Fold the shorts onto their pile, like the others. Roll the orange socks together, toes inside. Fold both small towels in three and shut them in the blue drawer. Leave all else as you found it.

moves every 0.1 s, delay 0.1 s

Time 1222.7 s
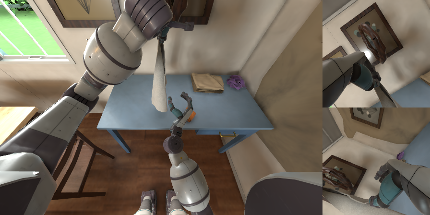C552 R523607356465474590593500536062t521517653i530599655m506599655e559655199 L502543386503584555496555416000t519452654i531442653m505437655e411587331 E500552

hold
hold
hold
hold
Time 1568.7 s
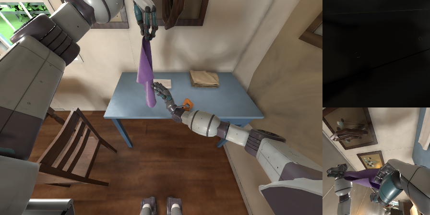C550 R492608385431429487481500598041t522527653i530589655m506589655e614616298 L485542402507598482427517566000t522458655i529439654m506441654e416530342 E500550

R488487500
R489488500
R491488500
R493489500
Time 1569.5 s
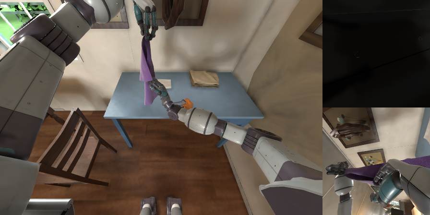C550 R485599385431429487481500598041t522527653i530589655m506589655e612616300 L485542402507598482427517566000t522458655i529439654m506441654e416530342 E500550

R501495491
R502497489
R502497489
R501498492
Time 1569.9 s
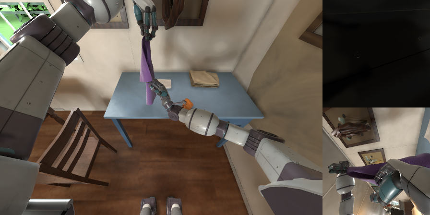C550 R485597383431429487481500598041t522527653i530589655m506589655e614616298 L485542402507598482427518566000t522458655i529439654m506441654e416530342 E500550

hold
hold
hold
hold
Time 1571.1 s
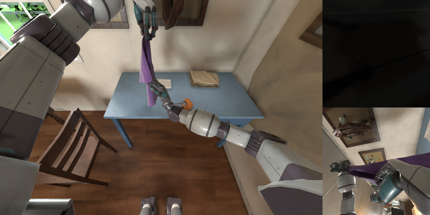C550 R485596380431429487481500598041t522527653i530589655m506589655e614616297 L485542402507598482427517566000t522458655i529439654m506441654e416530342 E500550

hold
hold
hold
hold
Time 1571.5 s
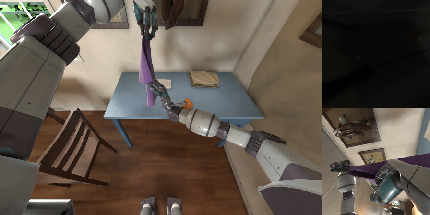C550 R485596380431429487481500598041t522527653i530589655m506589655e614616297 L485542402507598482427517566000t522458655i529439654m506441654e416530342 E500550

hold
hold
hold
hold
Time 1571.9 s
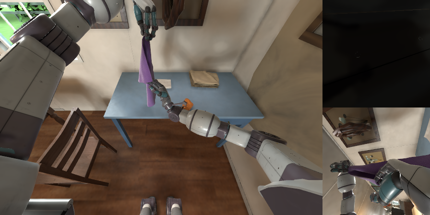C550 R485596380431429487481500598041t522527653i530589655m506589655e614616297 L485542402507598482427517566000t522458655i529439654m506441654e416530342 E500550

hold
hold
hold
hold
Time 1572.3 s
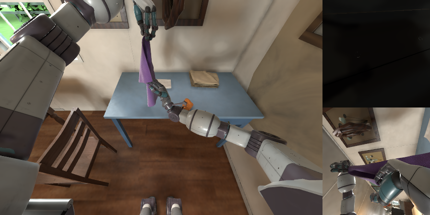C550 R485596380431429487481500598041t522527653i530589655m506589655e614616297 L485542402507598482427517566000t522458655i529439654m506441654e416530342 E500550

hold
hold
hold
hold
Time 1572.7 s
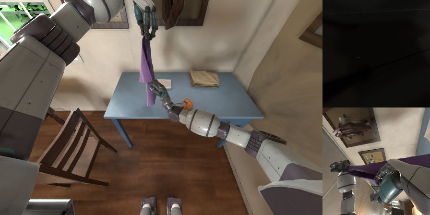C550 R485596380431429487481500598041t522527653i530589655m506589655e614616297 L485542402507598482427517566000t522458655i529439654m506441654e416530342 E500550

hold
hold
hold
hold
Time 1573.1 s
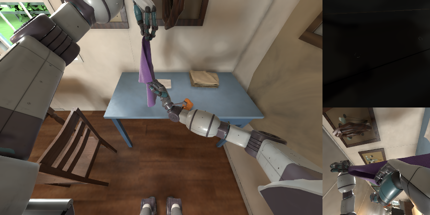C550 R485596380431429487481500598041t522527653i530589655m506589655e614616297 L485542402507598482427517566000t522458655i529439654m506441654e416530342 E500550

hold
hold
hold
hold
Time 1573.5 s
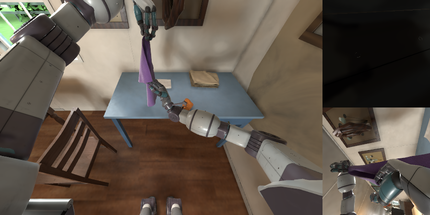C550 R485596380431429487481500598041t522527653i530589655m506589655e614616297 L485542402507598482427517566000t522458655i529439654m506441654e416530342 E500550

hold
hold
hold
hold
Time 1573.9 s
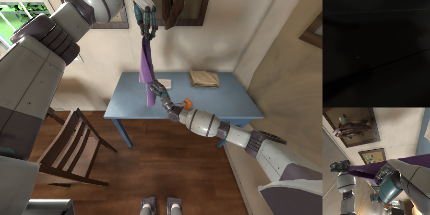C550 R485596380431429487481500598041t522527653i530589655m506589655e614616297 L485542402507598482427517566000t522458655i529439654m506441654e416530342 E500550

R500497500500501496500i500499500m500499500
R500495501501502492500t500503500i500498500
R500492501502503490500t500506499i500495499m500498499
R500493501502503490500t500501500i500499500m500499500
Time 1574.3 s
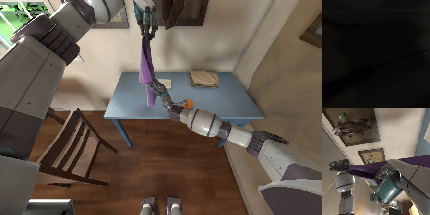C550 R485596380428431487482500598041t522527653i530588655m506589655e616615296 L485542402507598482427517566000t522458655i529439654m506441654e416530342 E500550

R500493500501502490500e513489501
R500493501501502490500e513488501
R500492501501502491500e511489500
R500492500502502491500m500499500e509492498
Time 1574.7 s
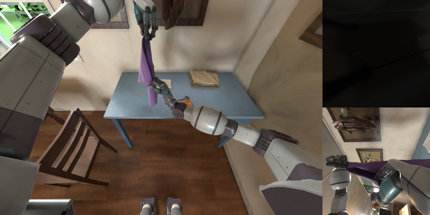C550 R485593381418443489486501599037t522529653i530586655m506588654e621611296 L485542402507598482427517566000t522458655i529439654m506441654e416530342 E500550

R501492501501502490500e510493497
R500493501501502490500i500499500e509495496
R499492501501502490500t500501500e507496496
R500492500501502491500e506497496
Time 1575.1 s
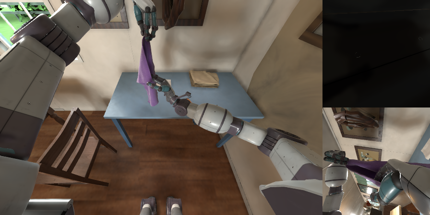C550 R484591381411455491489501599037t522529653i530586655m506587654e625609295 L485542402507598482427518566000t522458655i529439654m506441654e416530342 E500550

R500496500501501494500e504498497
Ri500501500e502500499
hold
hold
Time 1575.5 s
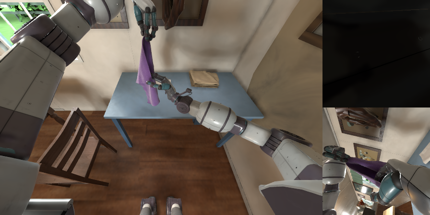C550 R484589381408463492491500600036t522530653i530586655m506587654e627608294 L485542402507598482427518566000t522458655i529439654m506441654e416530342 E500550

hold
hold
hold
hold
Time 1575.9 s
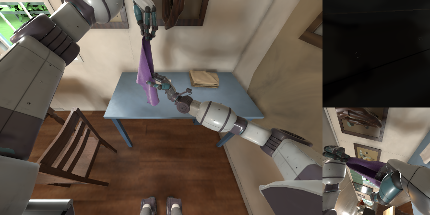C550 R484589381408463492491500600036t522530653i530587655m506587654e627608294 L485542402507598482427517566000t522458655i529439654m506441654e416530342 E500550

hold
hold
hold
hold
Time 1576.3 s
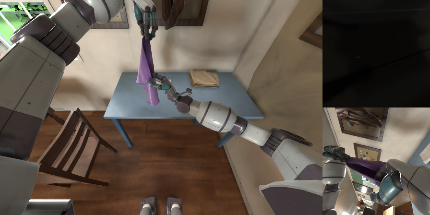C550 R484589381408463492491500600036t522530653i530587655m506587654e627608294 L485542402507598482427517566000t522458655i529439654m506441654e416530342 E500550

hold
hold
hold
hold
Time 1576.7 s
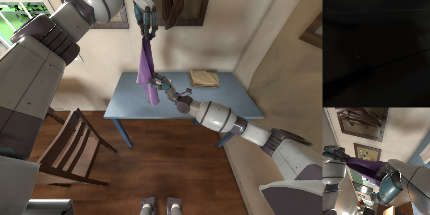C550 R484589381408463492491500600036t522530653i530587655m506587654e627608294 L485542402507598482427517566000t522458655i529439654m506441654e416530342 E500550

R499500500t500502500i500498500m500498500
R498500501m500499500
R498500501500499500500t500508498i500495499m500498499
R498500502t500502500i500497500m500498500
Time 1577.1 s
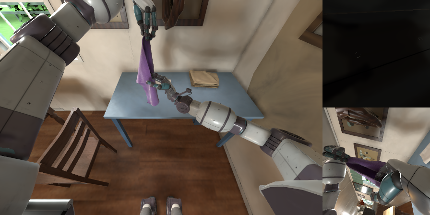C550 R484589381408463491491500600035t522531653i530586655m506586654e626608294 L485542402507598482427517566000t522458655i529439654m506441654e416530342 E500550

R498500502t500503500i500495500m500495500
R498500502
R499500502t500503500i500495500m500495500
R500499502t500503500i500495500m500495500
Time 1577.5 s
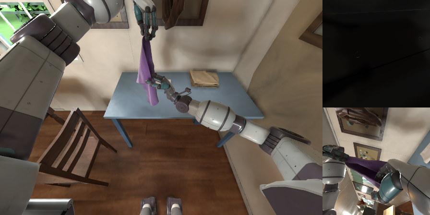C550 R483589382408462491490500599025t522535653i530580655m506581654e626607295 L485542402507598482427517566000t522458655i529439654m506441654e416530342 E500550

R500500502t500503500i500495500m500495500
R500500503t500504500i500495500m500495500
R500500503i500495500m500495500
R500500503t499503500i500495500m500495500
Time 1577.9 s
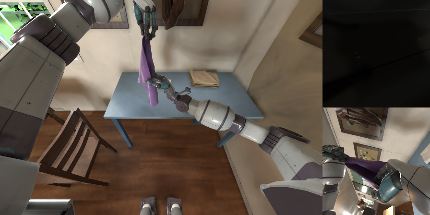C550 R483589383408462491490500599016t522538653i530574655m506575654e625607296 L485542402507598482427517566000t522458655i529439654m506441654e416530342 E500550

R500501503t499503500i500495500m500495500
R500500503t500504500i500495500m500495500
R500500502t500504500i500494500m500495500
Rt500504500i500494500m500495500
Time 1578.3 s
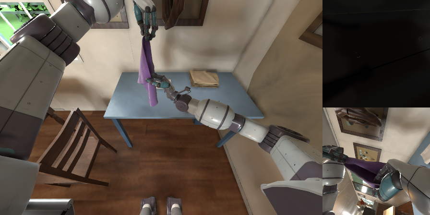C550 R483589384408463491490500599008t521542653i530569655m506570654e625606297 L485542402507598482427517566000t522458655i529439654m506441654e416530342 E500550

Rt500504500i500494499m500495500
Rt500505500i500495499m500495500
Rt500506500m500495500
Rt500506498i499494498m500499499
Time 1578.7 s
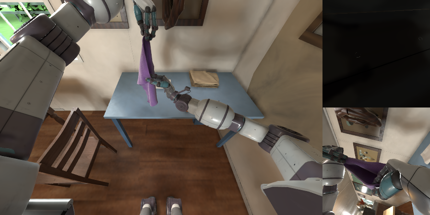C550 R483589384408463491490500599000t521544654i530565656m506564655e625606297 L485542402507598482427517566000t522458655i529439654m506441654e416530342 E500550

Rt501513496i499489496m500496498
Rt502520493i499485494m501493496
Rt502521493i499485494
hold
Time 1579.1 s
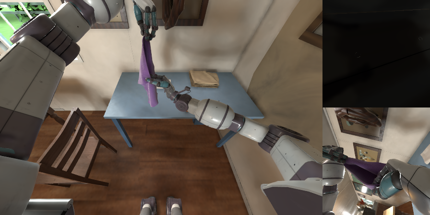C550 R483589384408463491490500599000t521545654i530564655m506562655e625606297 L485542402507598482427517566000t522458655i529439654m506441654e416530342 E500550

hold
hold
hold
hold
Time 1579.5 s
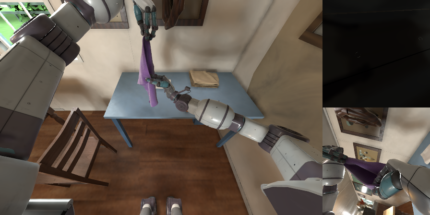C550 R483589384408463491490500599000t521545654i530564655m506562655e625606297 L485542402507598482427517566000t522458655i529439654m506441654e416530342 E500550

hold
hold
hold
hold
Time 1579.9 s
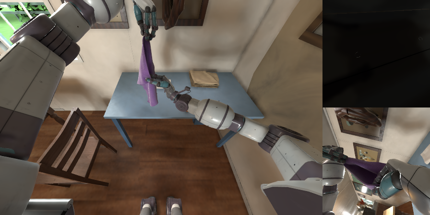C550 R483589384408463491490500599000t521545654i530564655m506562655e625606297 L485542402507598482427517566000t522458655i529439654m506441654e416530342 E500550

hold
hold
hold
hold
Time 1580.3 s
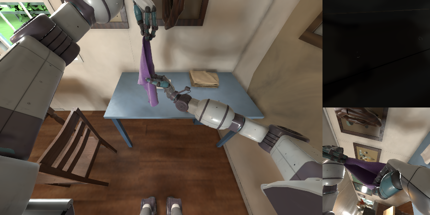C550 R483589384408463491490500599000t521545654i530564655m506562655e625606297 L485542402507598482427517566000t522458655i529439654m506441654e416530342 E500550

hold
hold
hold
hold
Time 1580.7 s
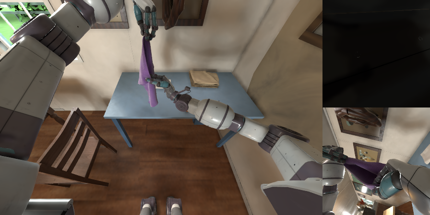C550 R483589384408463491490500599000t521545654i530564655m506562655e625606297 L485542402507598482427517566000t522458655i529439654m506441654e416530342 E500550

hold
hold
hold
hold
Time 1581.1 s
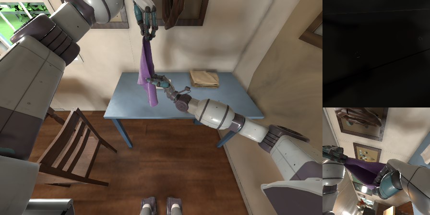C550 R483589384408463491490500599000t521545654i530564655m506562655e625606297 L485542402507598482427517566000t522458655i529439654m506441654e416530342 E500550

hold
hold
hold
hold
